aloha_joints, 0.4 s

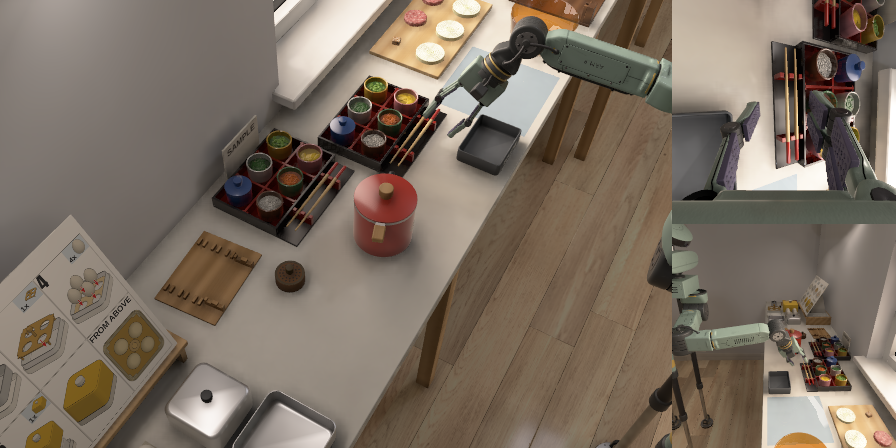R joints 84 90 -84 95 -70 65 -89, 765 -228 100, 45 39 -80, 88 0 48, 55. Torso joints 602. Base. Camera 335 884 1247, 32 -52 -79, -84 -54 1
[1.471, 1.565, -1.470, 1.652, -1.222, 1.131, -1.554, 0.46, 0.602, 0.000, 0.000, 0.000]

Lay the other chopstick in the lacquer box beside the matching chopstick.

[1.464, 1.606, -1.415, 1.587, -1.080, 1.300, -1.564, 0.59, 0.602, 0.000, 0.000, 0.000]
